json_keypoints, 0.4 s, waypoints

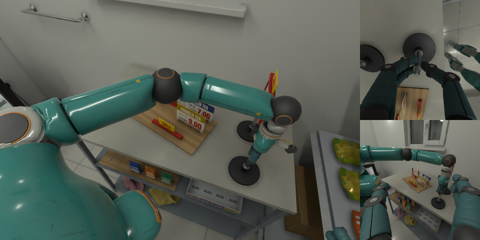R 320 -196 1171, 33 94 -7, 94 -33 8, 126, tips 0 -75 146, 12 74 147, -12 74 147. L 559 -11 940, 1 1 -100, -94 -35 -2, 3, tips 0 9 144, 12 -9 145, -12 -12 146. Base. Camera 177 -114 1487, 38 53 -76, 82 -57 1
{"right": {"points": [280.2, -308.4, 1179.6, 251.7, -171.6, 1164.7, 389.1, -219.7, 1177.1], "thumb": [0.0, -74.9, 145.6], "index": [11.5, 73.6, 146.7], "middle": [-11.5, 73.6, 146.7]}, "left": {"points": [557.4, -13.1, 1060.3, 548.2, -15.4, 940.1, 569.8, -7.4, 940.5], "thumb": [0.0, 9.3, 144.0], "index": [11.5, -9.2, 144.9], "middle": [-11.5, -12.5, 145.6]}, "base": [0.0, 0.0, 0.000]}

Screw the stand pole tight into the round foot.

{"right": {"points": [280.7, -308.1, 1179.4, 252.2, -171.4, 1164.6, 389.6, -219.4, 1176.8]}, "left": {"points": [558.4, -9.8, 1058.3, 550.5, -2.6, 938.3, 567.8, -12.6, 938.3], "thumb": [0.0, -7.7, 135.0], "index": [11.5, 2.7, 140.1], "middle": [-11.5, 4.4, 138.7]}, "base": [-0.2, 0.0, 0.000]}
